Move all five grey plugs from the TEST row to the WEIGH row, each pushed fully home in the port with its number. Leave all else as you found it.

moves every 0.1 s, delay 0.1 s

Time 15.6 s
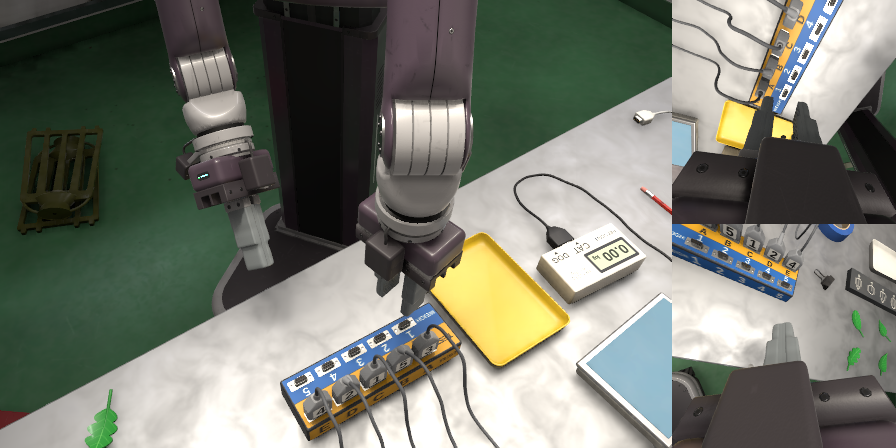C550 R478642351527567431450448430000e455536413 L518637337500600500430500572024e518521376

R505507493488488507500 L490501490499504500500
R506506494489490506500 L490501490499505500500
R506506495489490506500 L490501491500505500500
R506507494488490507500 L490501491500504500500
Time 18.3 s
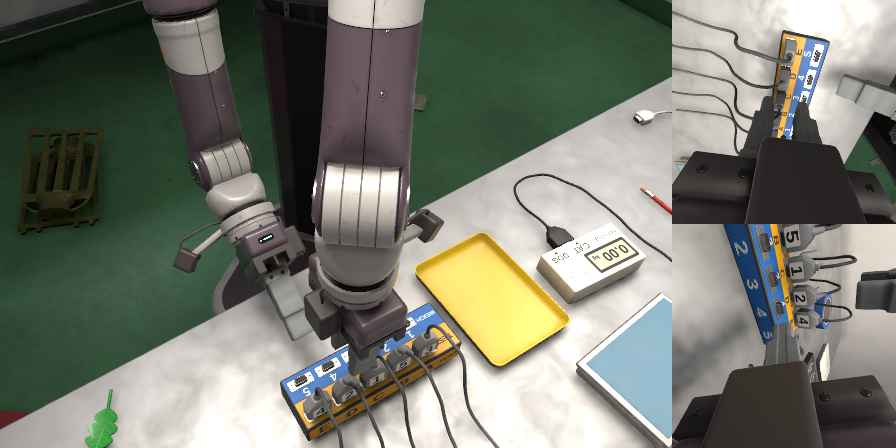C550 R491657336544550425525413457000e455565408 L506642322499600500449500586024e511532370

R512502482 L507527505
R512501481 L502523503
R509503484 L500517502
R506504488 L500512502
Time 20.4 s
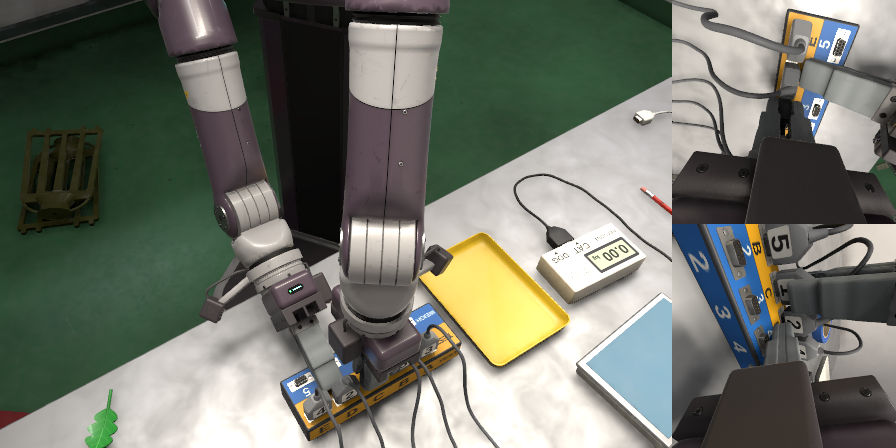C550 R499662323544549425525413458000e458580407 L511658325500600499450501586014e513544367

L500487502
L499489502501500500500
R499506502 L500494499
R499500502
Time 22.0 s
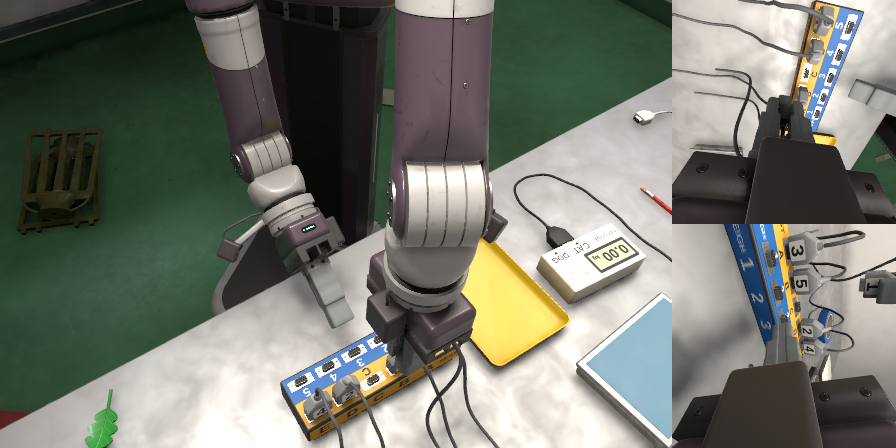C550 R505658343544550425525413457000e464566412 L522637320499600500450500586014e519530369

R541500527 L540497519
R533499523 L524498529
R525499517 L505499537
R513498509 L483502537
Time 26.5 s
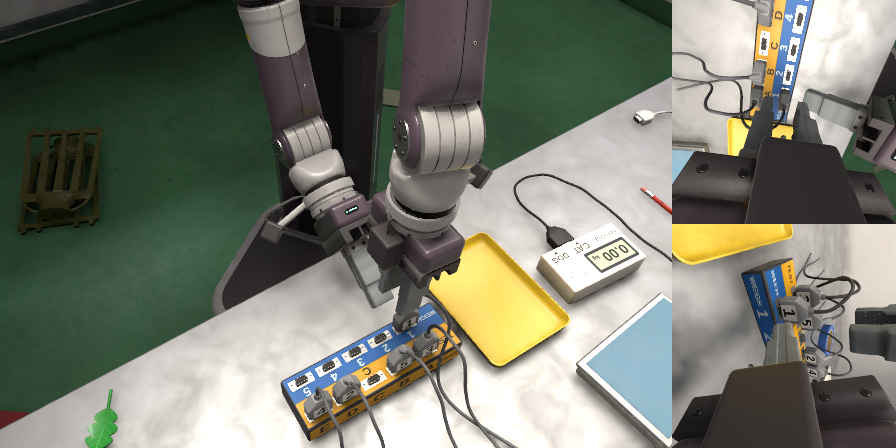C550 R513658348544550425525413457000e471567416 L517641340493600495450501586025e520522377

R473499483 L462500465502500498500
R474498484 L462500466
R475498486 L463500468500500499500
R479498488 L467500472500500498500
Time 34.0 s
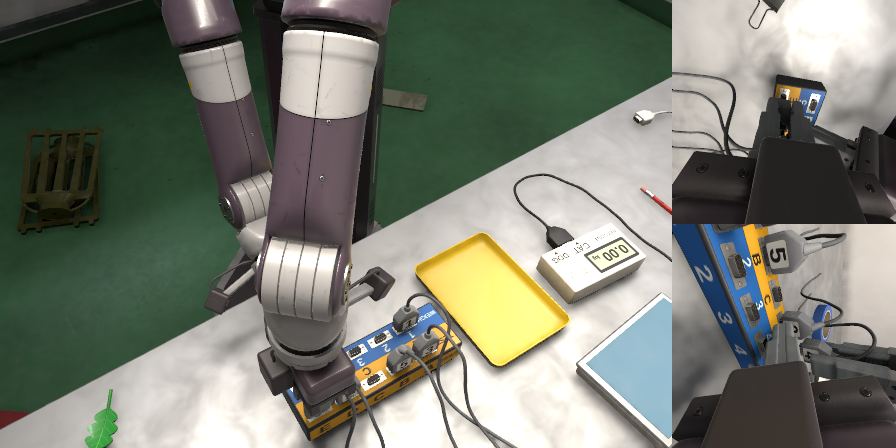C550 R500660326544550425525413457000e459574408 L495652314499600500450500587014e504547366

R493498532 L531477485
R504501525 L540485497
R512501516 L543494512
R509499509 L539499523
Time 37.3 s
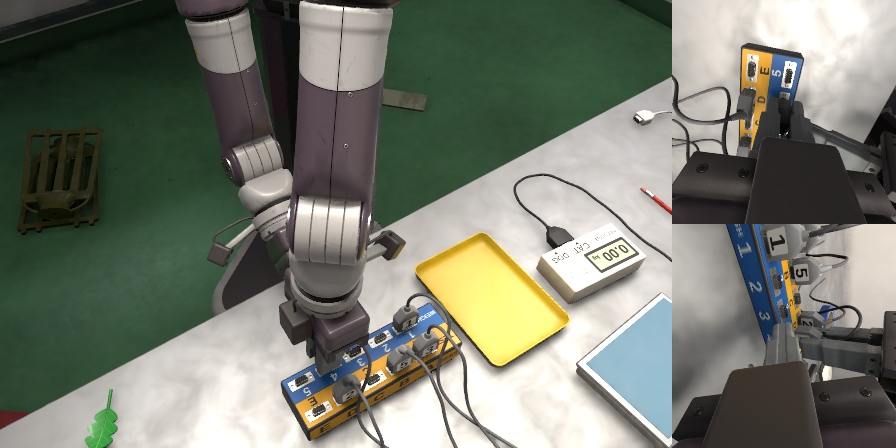C550 R500658341544550425525413457000e461567411 L498657329496600498450500587014e506541369

L499503501
L499505501
L500507501
L500509501
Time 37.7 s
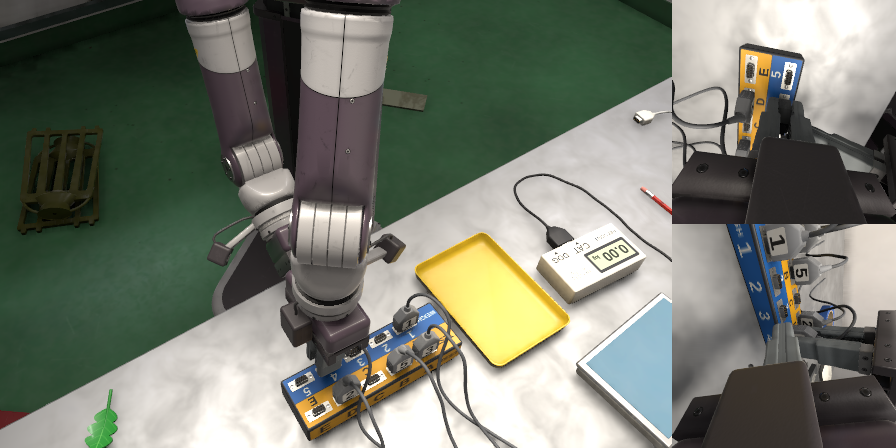C550 R500658341544550425525413457000e461567411 L497658329496600498450500587014e506542369

L500511501
hold
hold
L500505501
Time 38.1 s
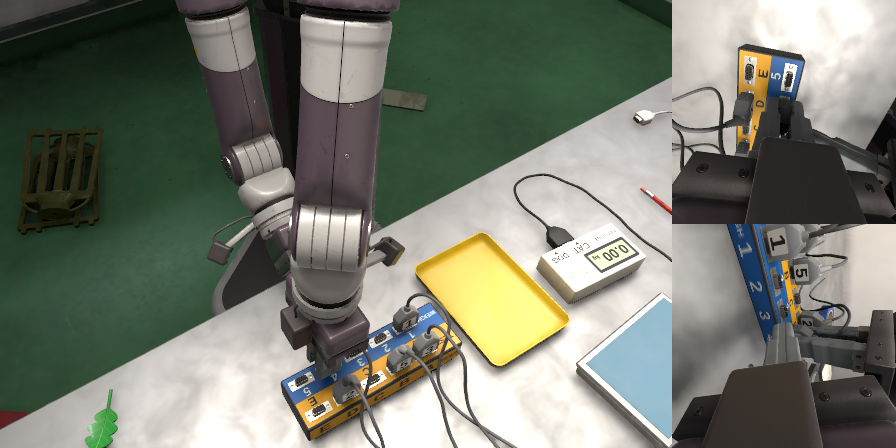C550 R499658341544550425525413457000e461567411 L497659329496600498450500587014e506544368

L500501501
L500499501
L500497501
hold
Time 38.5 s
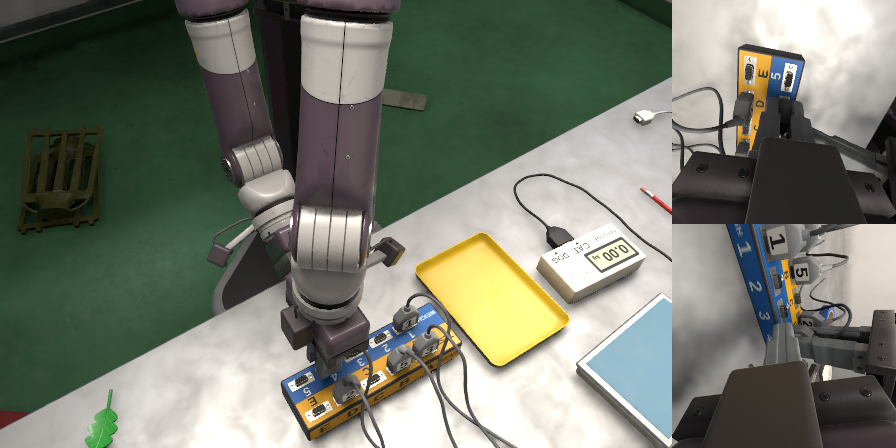C550 R500659340544550425525413457000e461567411 L497659329495600498450499587014e506543368

hold
hold
L499497501499500499511
hold
L499498502500500500500
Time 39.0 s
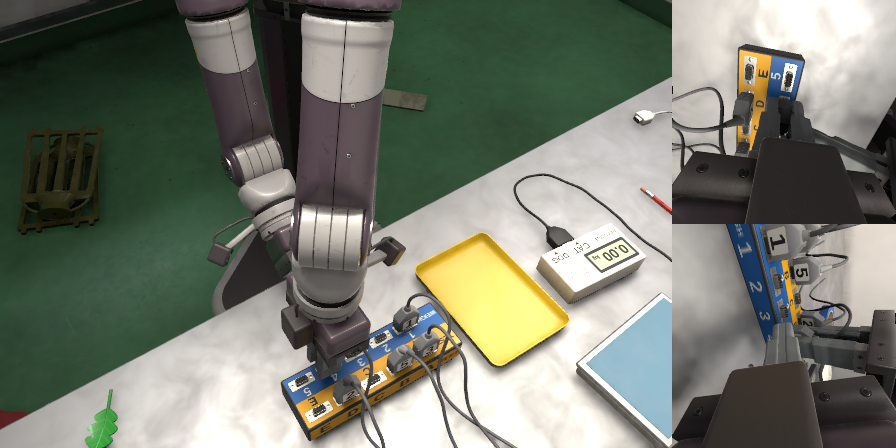C550 R500658341544550425525413457000e461567411 L497659329496600497450500587022e506543369

hold
R501499501 L500493501
R504499502 L499482501
R506499504 L498471501
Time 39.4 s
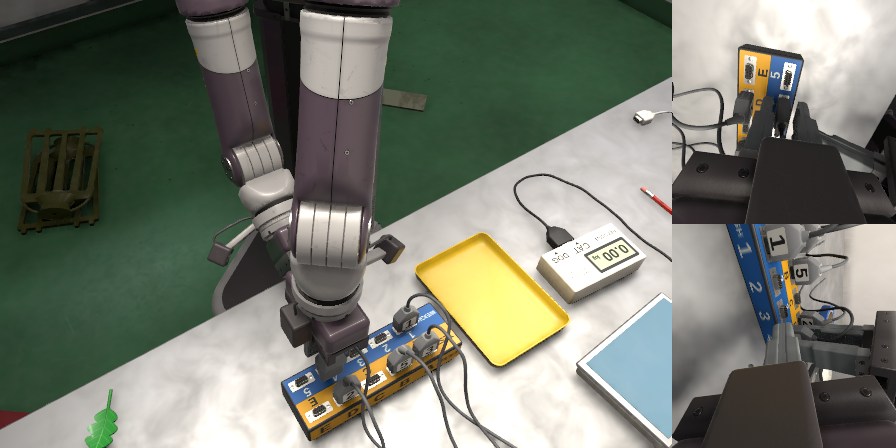C550 R500658341544550425525413457000e462567411 L497658329496600497450500587025e506541369

R508498506 L498463501501500499500
R509498506 L503463500
R510498506 L511468498501500498500
R509498505 L522480498
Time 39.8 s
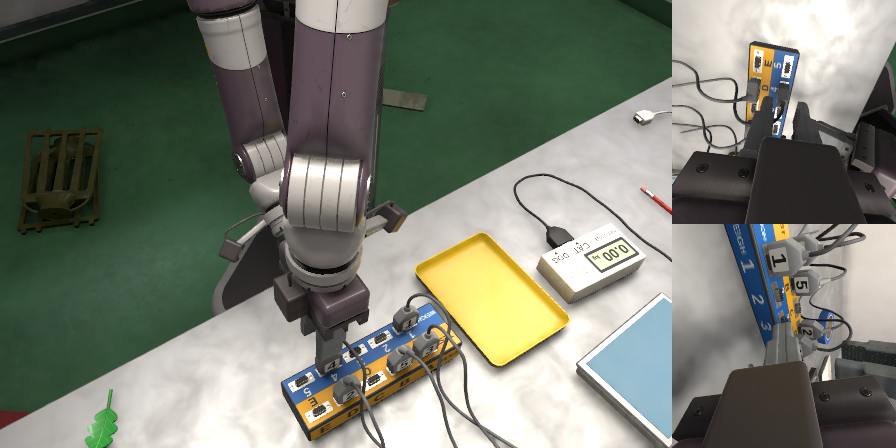C550 R503658342544550425525413457000e464567412 L498643329496600498450500587025e506530372

R509498504 L532495498501500498500
R507498504 L533505498
R505498503 L527507498501500498500
R503498503 L517504499
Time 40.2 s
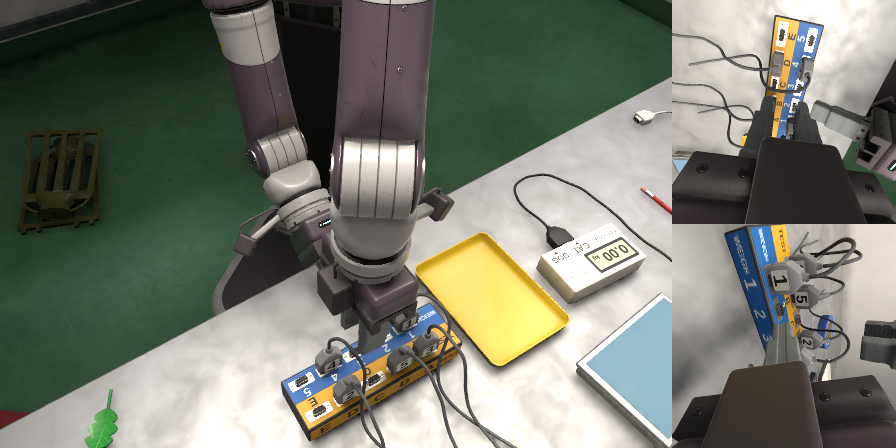C550 R507658344544550425525413457000e467566414 L510640327498600499450500587025e513527372

hold
hold
R499499501
L500499501
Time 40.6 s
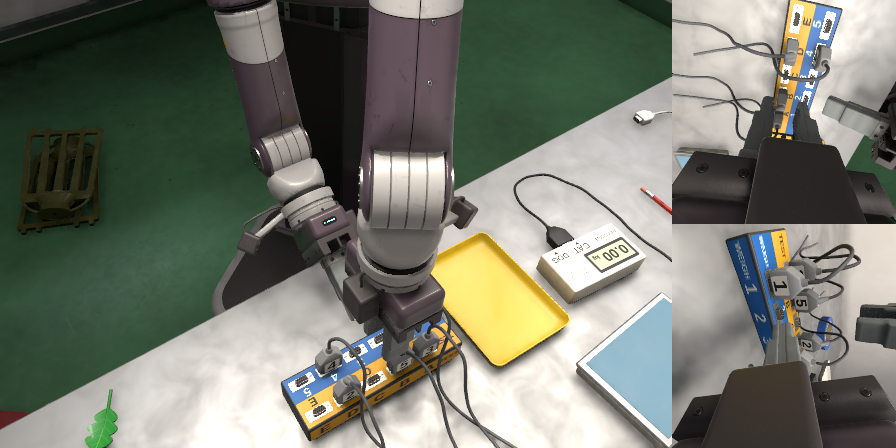C550 R508658344544550425525413457000e467566414 L514641327500600500450500587025e516529371

R501499499 L500504501
R503500496 L501512502
R505500492 L502521503500499500500
R507500488 L503529504
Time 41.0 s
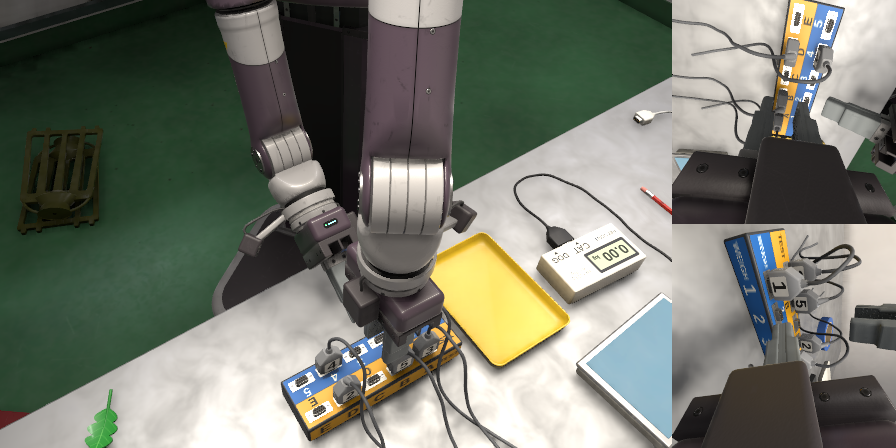C550 R509658343544550425525413457000e467567414 L515644327500600500450500587025e516531370

R507502488 L503529504500500500500
R506501490 L502525503
R504500493 L501518502
R503499495 L500510502
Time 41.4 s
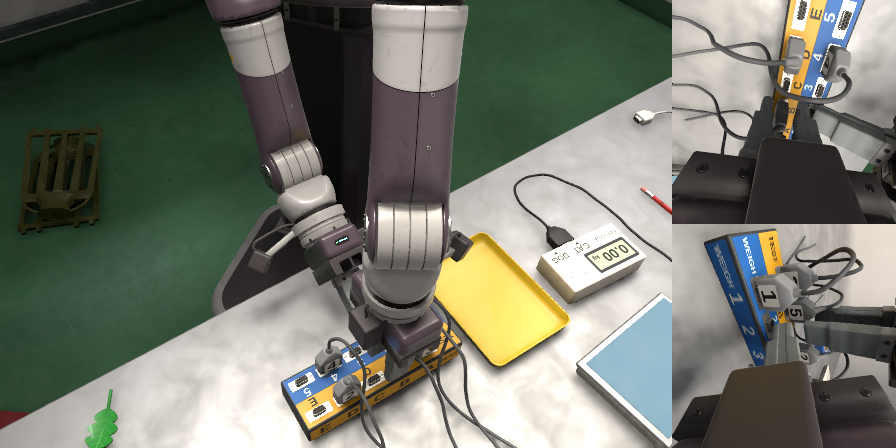C550 R512659337544550425525413457000e468571413 L516657328500600500449500586025e516541367

R501500498 L500504501
L499501501
hold
R500499501
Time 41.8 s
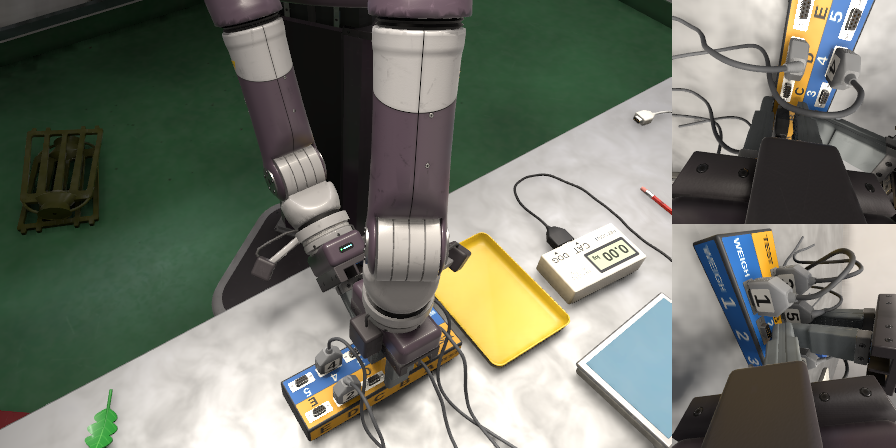C550 R513659336544550425525413457000e468573413 L516660328500600500449500586025e516544367

L500499502500500500475
hold
hold
hold
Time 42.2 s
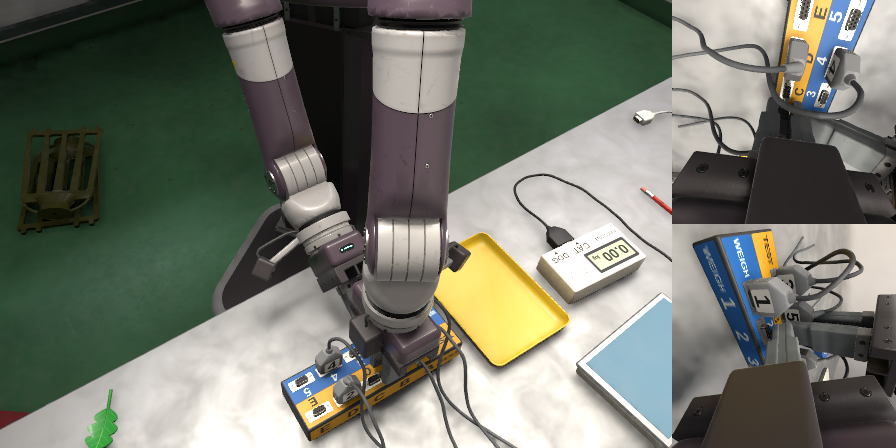C550 R513659335544550425525413457000e468573413 L516660328500600500449500586014e517544367

R501502499
R504508494
R504509494
R501508498 L500498501
R501508499 L500496502499500502500
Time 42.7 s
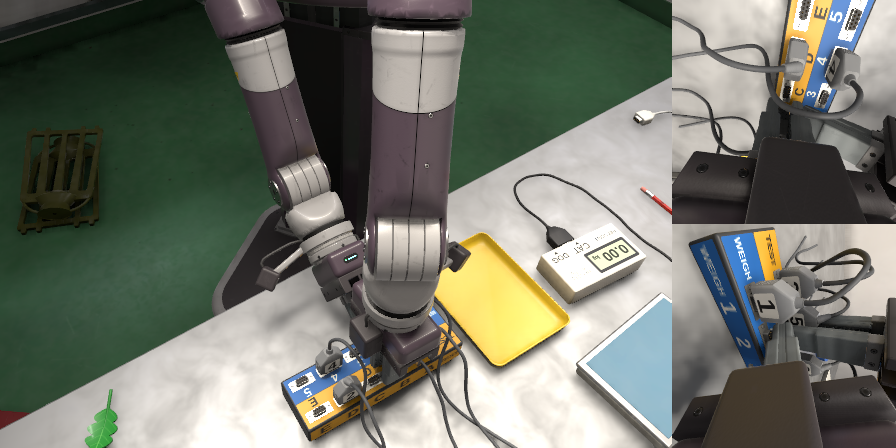C550 R514662334544549425525413457000e468577413 L516660328500600500449500586013e517544367

L500492502498500505500
L499491502501500502500
L498491502507500493500
R500509500 L497489502507500491500
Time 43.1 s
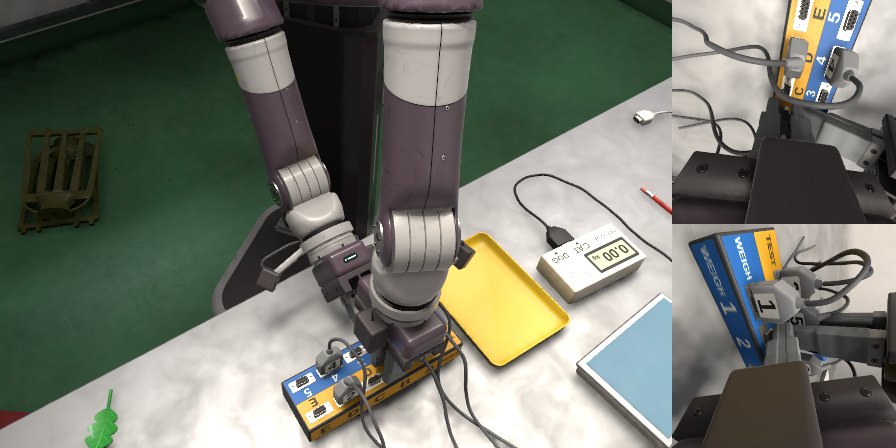C550 R515662333544548424525412459000e468578413 L516660328496600496449501586013e518543367

L498487503501500499500
L499491503498500504500
L501497498499500503500
R499505501 L501498498
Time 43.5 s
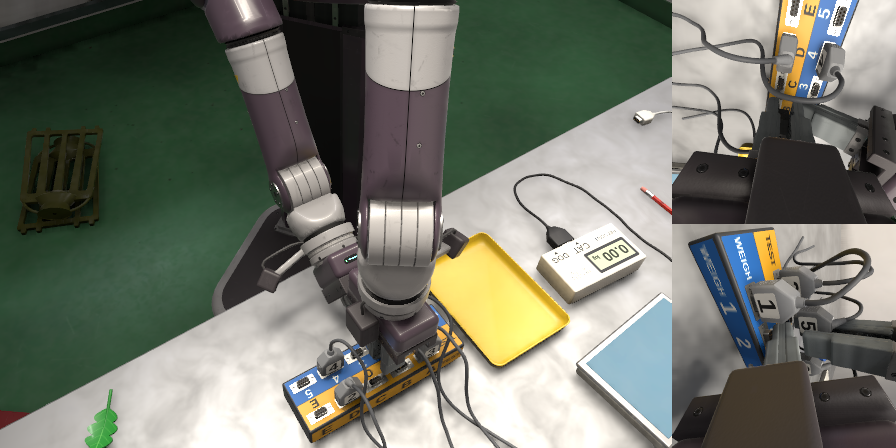C550 R515662333544548424524412459000e468580413 L516656329501600499450501586014e516541367

R499498502
R499494502 L499497501
hold
R499496501
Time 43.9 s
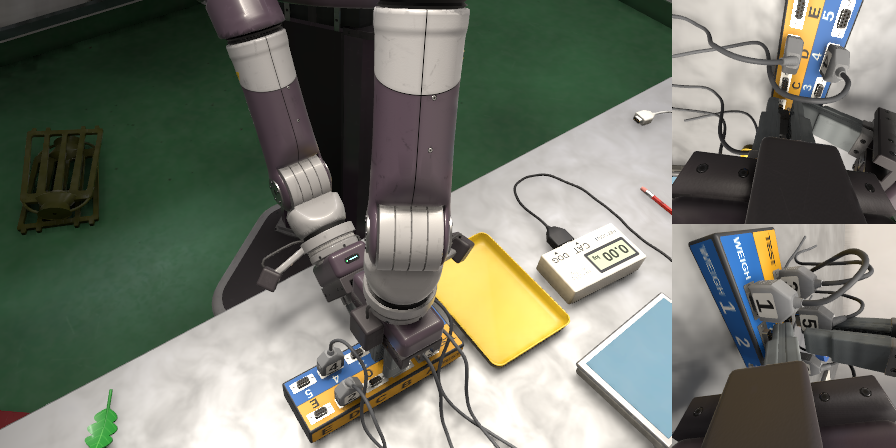C550 R515661333544550425525413457000e468576413 L516656328500600500450500586014e517540368

hold
hold
R491495516 L501487496
R481492528 L502475488
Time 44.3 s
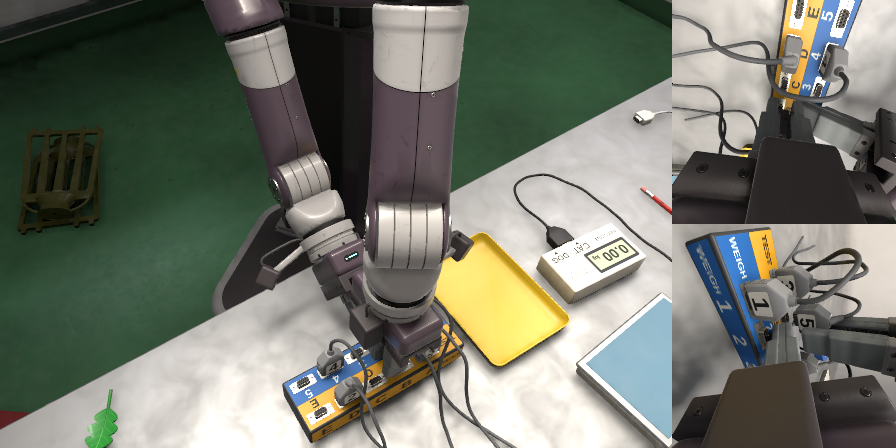C550 R515660333544550425525413457000e468576413 L516655328500600500450500586014e516540368

R472493522 L500472476
R466498509 L495477465
R468500497 L481487463
R475500490 L467495467
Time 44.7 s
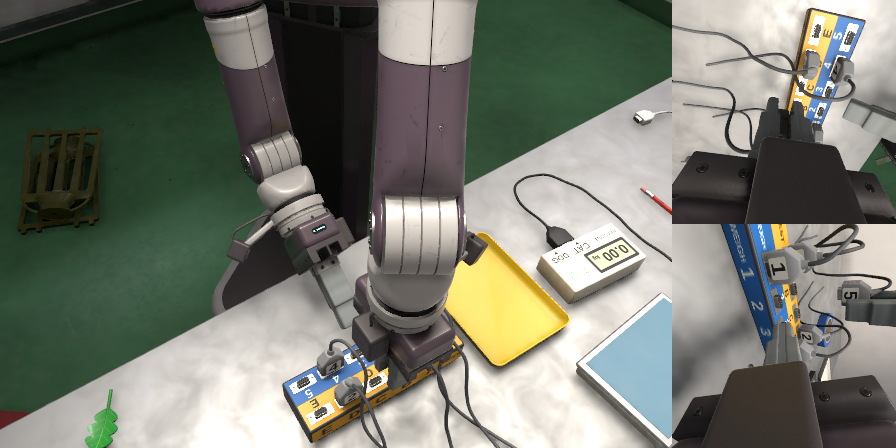C550 R503658342544550425525413457000e464567412 L516645318500600500450500586014e517538366

R485500494 L459498472
R495499499 L457498474498500501500
L456498475494500502500
L459500479492500502500
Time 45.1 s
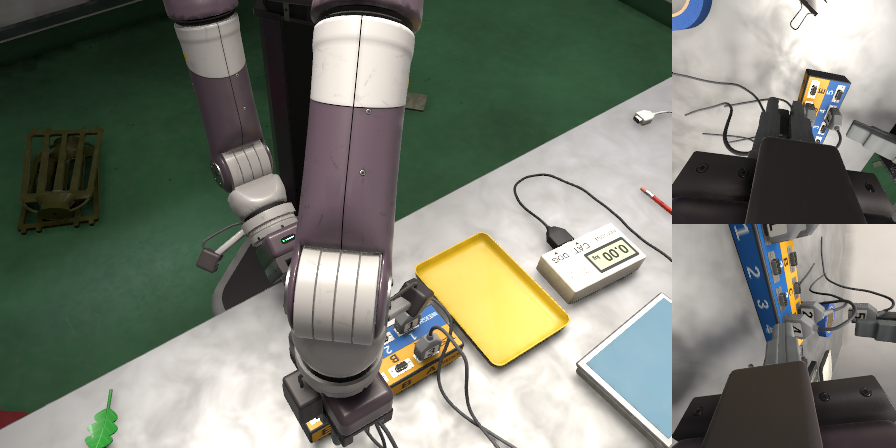C550 R497659339544550425525413457000e459567410 L500644303500600500449500586014e507550363

L472504502498500501500
L486510527505500500500
L491513536505500499500
L490515534
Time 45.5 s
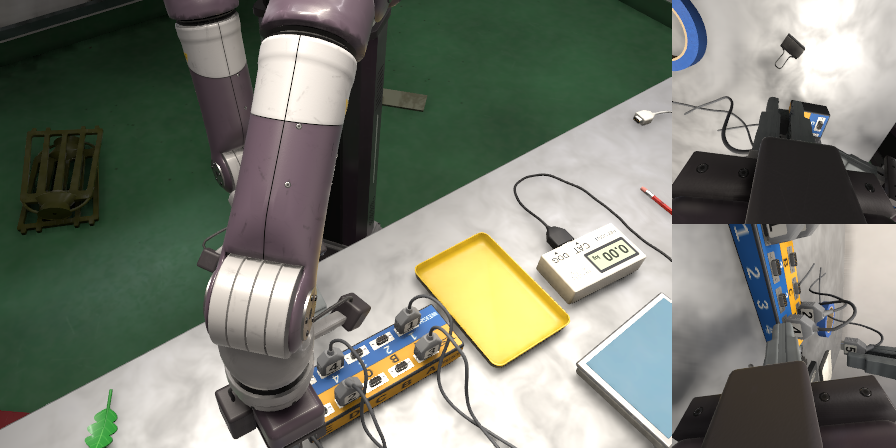C550 R497659339544550425525413457000e459567410 L488646303499600498449501586013e501554364

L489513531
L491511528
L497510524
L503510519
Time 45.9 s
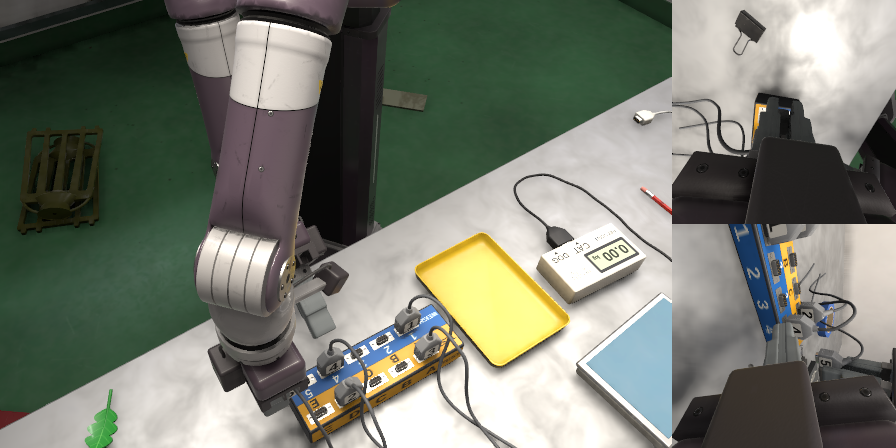C550 R497659339544550425525413457000e459567410 L483652317500600500449500586014e497548367

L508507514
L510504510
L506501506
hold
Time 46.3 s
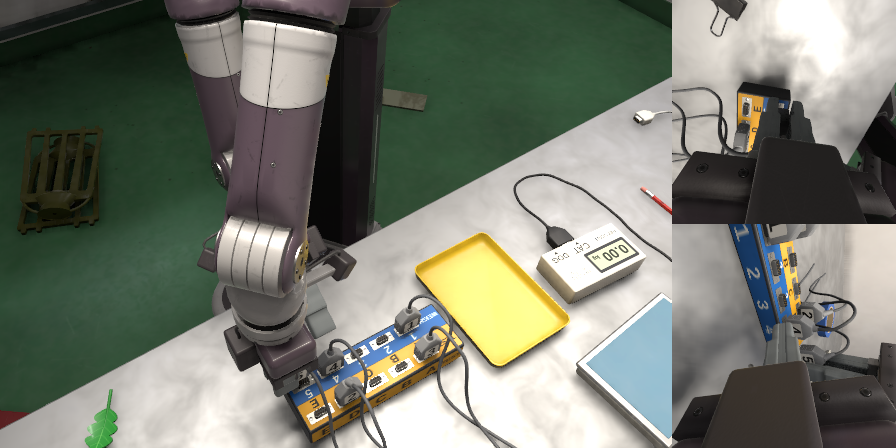C550 R497659339544550425525413457000e459567410 L486656323500600500449500586014e498546368

L500499501
hold
hold
L501500500502500496500
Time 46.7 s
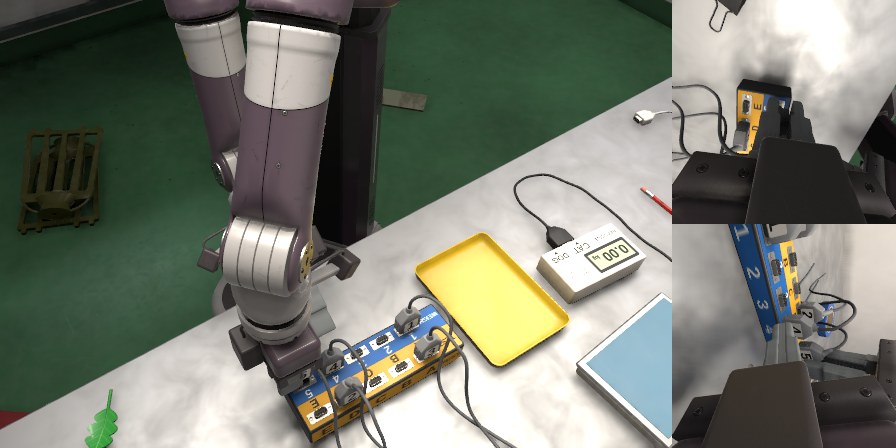C550 R497659339544550425525413457000e459567410 L487657323500600500449500586014e498546368

L503501500505501492500
L502501500505501490500
L499501500505500491500
L498500501503500494500
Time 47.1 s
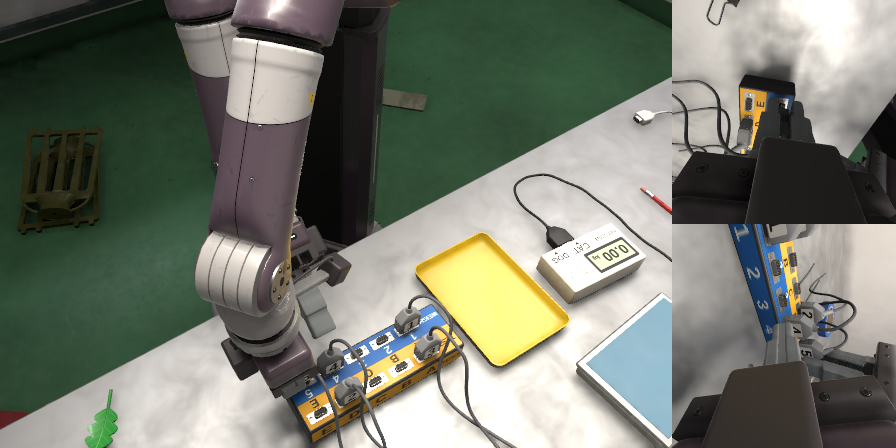C550 R497659339544550425525413457000e459567410 L488657322511599507450500587014e496551367

hold
hold
L501500501
L501502501
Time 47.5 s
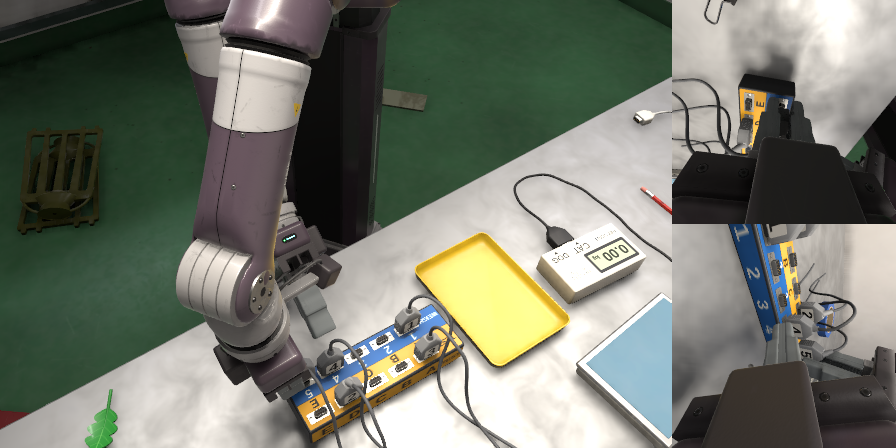C550 R497659339544550425525413457000e459567410 L488657322515599508450500587014e494554367

L500503501
L500503501
L500505501
L500507501
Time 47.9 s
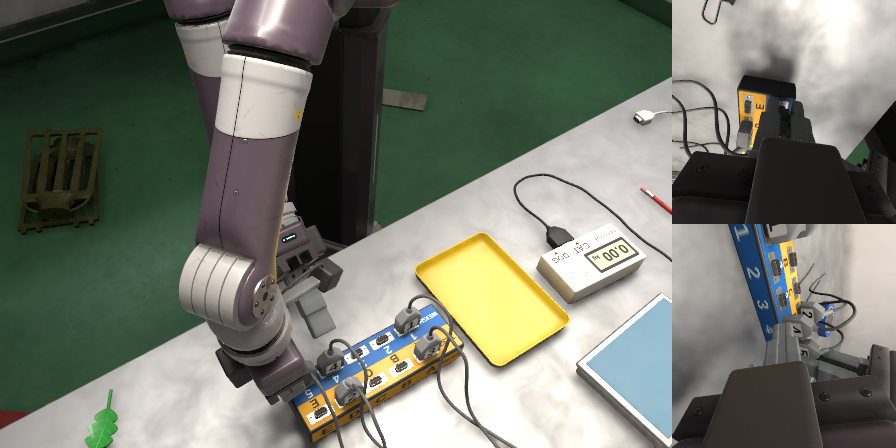C550 R497658339544550425525413457000e459567410 L488659322515598509450500587014e494555367

L500510501
L500511501499500501500
L500510501498500503500
L501507501497500505500
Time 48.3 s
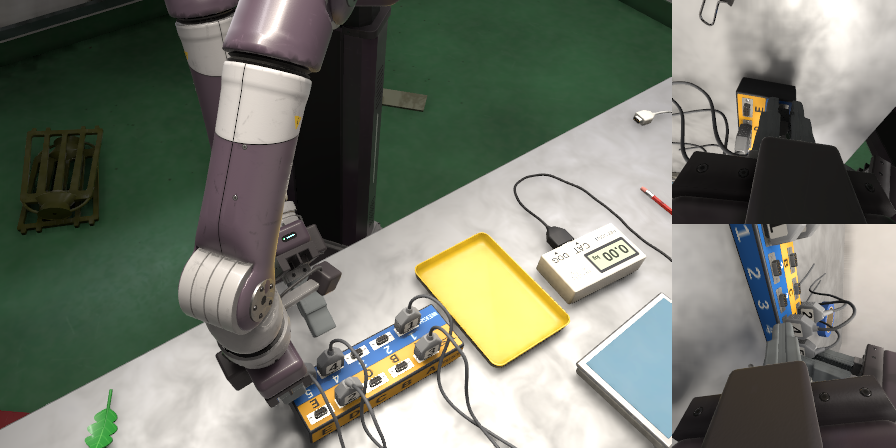C550 R497658339544550425525413457000e459567410 L488660322515598508450500587014e494558367

L501504501
L501501502499500502500
L501499502
L501497502
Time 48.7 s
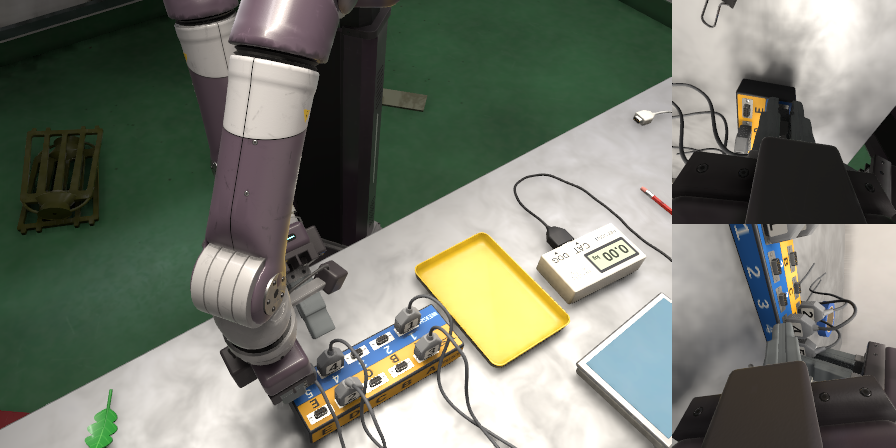C550 R497659339544550425525413457000e459567410 L488660322511599507450500587014e495555367

hold
hold
hold
hold
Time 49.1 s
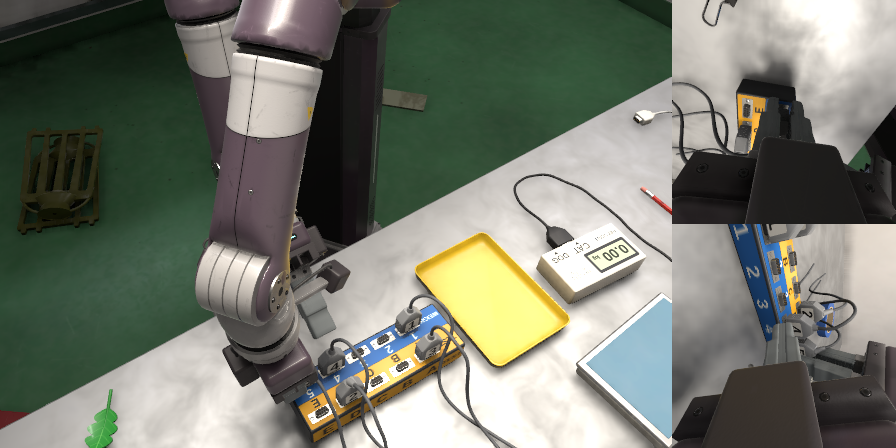C550 R497658339544550425525413457000e459567410 L488660322511599506450500587014e496554367

L500498501500500500511
hold
hold
hold
R500499501 L499497501
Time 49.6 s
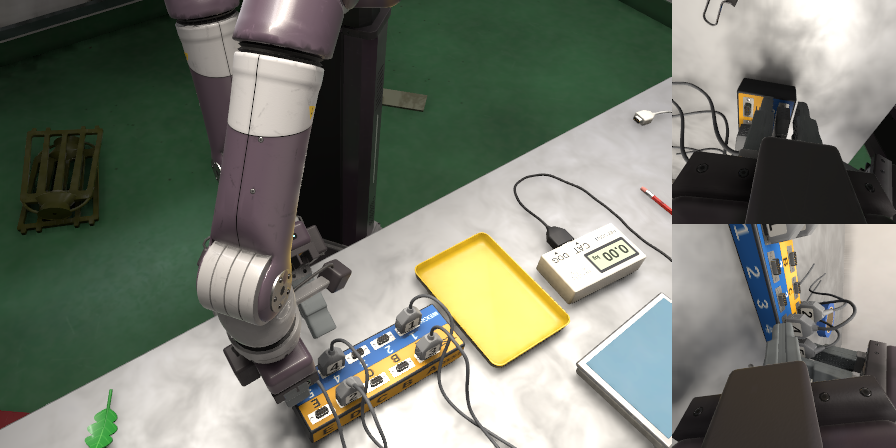C550 R497659339544550425525413457000e459567410 L488660322510599506450500587025e496554367

R502499502 L498486501
R505498503 L497472500
R507497503500499500500 L497461499499500502500
R509498503 L500457498498500504500
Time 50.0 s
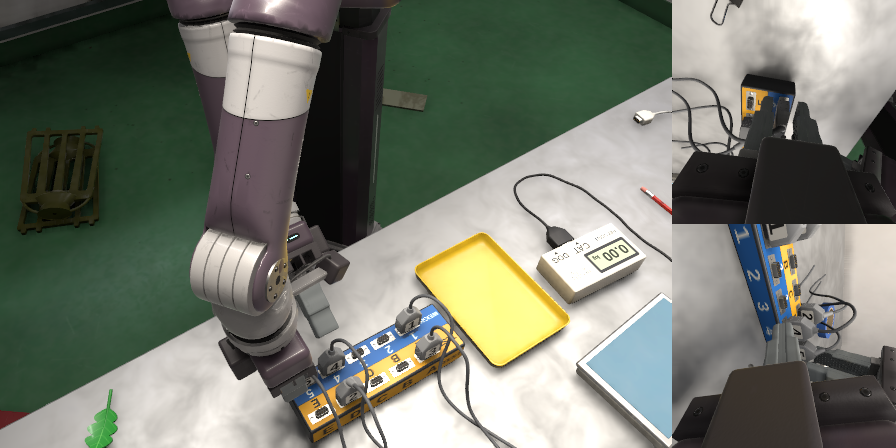C550 R498658339544550425525413457000e460567410 L488654322510599506450500587025e496548367

R509498503 L515468495497500504500
R508497503 L531484493498500504500
R507498502 L533495494498499505500
R505499502 L525499494497499504500
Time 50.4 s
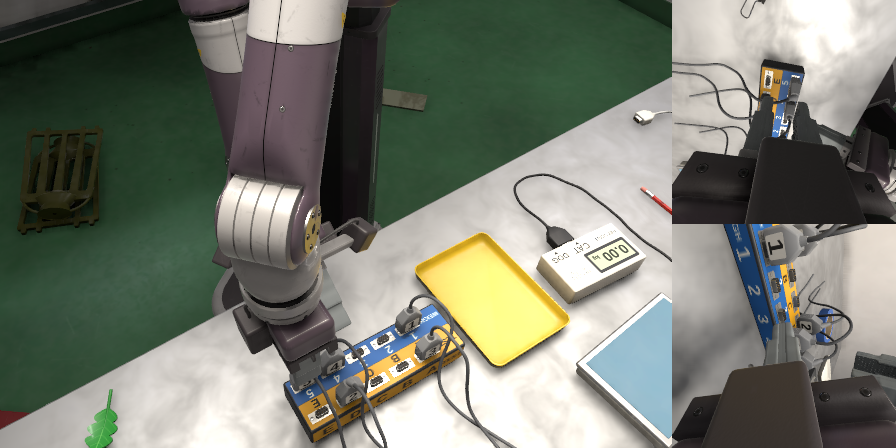C550 R502658340545550426526413457000e462567411 L494641320504600502450500587025e502536369

L513500498498500502500
L503499501
hold
hold
